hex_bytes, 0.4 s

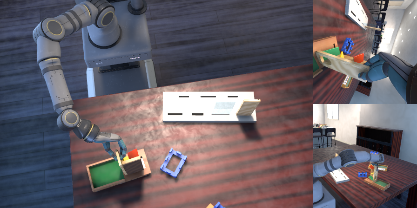R -174 1207 313, 28 64 -71, 94 -3 34, 4, tips 12 32 105, 18 48 105, 4 48 106. Base. Camera 1398, -3 92 39, 100 3 0

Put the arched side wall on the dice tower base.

82C8048217FE7F97D9FFF83D9466EE7F371476280678A7BD800800800
